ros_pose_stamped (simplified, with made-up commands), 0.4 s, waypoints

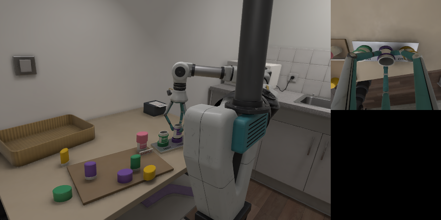R 437 -342 80, -3 -2 -100, -66 -75 3, 33, tips 0 -22 198, 19 12 199, -21 12 199. Camera -140 418 497, 62 -71 -32, -74 -67 6
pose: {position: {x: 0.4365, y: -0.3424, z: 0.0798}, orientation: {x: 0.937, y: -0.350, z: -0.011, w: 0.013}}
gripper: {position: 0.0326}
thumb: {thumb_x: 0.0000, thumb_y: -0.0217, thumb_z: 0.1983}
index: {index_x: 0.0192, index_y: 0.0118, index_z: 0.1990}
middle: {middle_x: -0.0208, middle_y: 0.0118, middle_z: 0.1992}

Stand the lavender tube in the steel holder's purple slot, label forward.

pose: {position: {x: 0.4366, y: -0.3423, z: 0.0591}, orientation: {x: 0.937, y: -0.350, z: -0.011, w: 0.012}}
gripper: {position: 0.0177}
thumb: {thumb_x: 0.0000, thumb_y: -0.0157, thumb_z: 0.1966}
index: {index_x: 0.0056, index_y: 0.0071, index_z: 0.1950}
middle: {middle_x: -0.0048, middle_y: 0.0048, middle_z: 0.1943}
